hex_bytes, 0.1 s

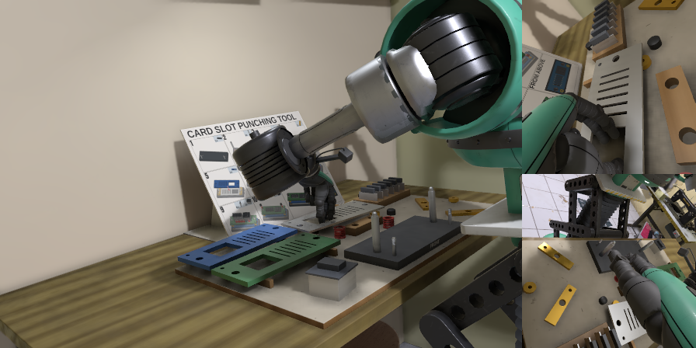R 377 173 1371, 1 100 -1, -10 -1 -100, 30, tips 56 104 74, 27 143 97, 5 153 102, -18 142 101, -40 123 85. L 126 342 1174, 0 100 0, -41 0 -91, 23, tips 14 -28 124, 23 -65 125, 6 -66 125, -10 -40 66, -22 -39 60. Base. Camera 1178, -2 18 98, 100 9 0

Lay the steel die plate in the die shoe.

800800800800800800AFA80080080080080080080080080080080080080080080080C7EF8057F57FA7EABA7800800800800800800800800800800800800800800800800800800
